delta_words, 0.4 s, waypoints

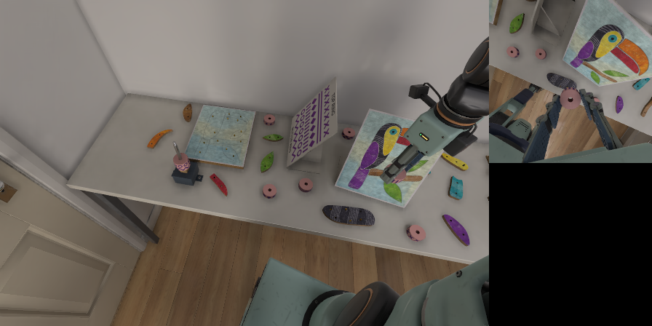R 359 482 295, 1 100 0, 87 -1 49, 45. Base. Camera 721, 0 84 55, 100 0 0

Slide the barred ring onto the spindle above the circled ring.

R left 150 up 11 near 1 cw 10 close 6 B500500500
